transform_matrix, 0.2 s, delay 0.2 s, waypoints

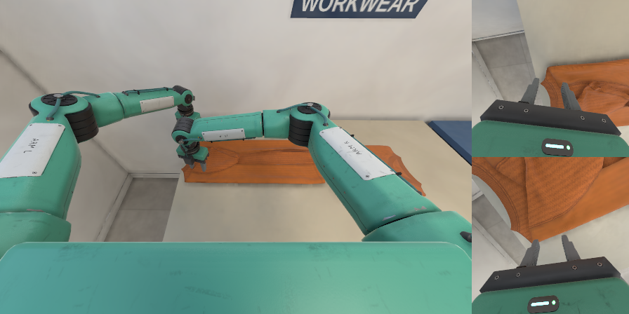R 508 165 98, -1 -1 -100, -29 -96 1, 47. L 738 229 85, 0 -1 -100, -33 -94 0, 47. Base. Head 0 53. Camera 131 2 667, 60 0 -80, 0 -100 0
right matrix: 0.958 -0.286 -0.010 0.508 -0.286 -0.958 -0.012 0.165 -0.006 0.015 -1.000 0.098; gripper: 0.047
left matrix: 0.943 -0.331 0.002 0.738 -0.331 -0.943 -0.005 0.229 0.003 0.004 -1.000 0.085; gripper: 0.047
base: 0.000 0.000 0.000
head: 0.000 0.919

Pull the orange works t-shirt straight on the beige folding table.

right matrix: 0.997 -0.079 -0.006 0.498 -0.079 -0.997 -0.010 0.220 -0.005 0.010 -1.000 0.073; gripper: 0.051
left matrix: 0.996 -0.091 0.002 0.738 -0.091 -0.996 -0.007 0.231 0.002 0.007 -1.000 0.069; gripper: 0.051
head: 0.000 0.918
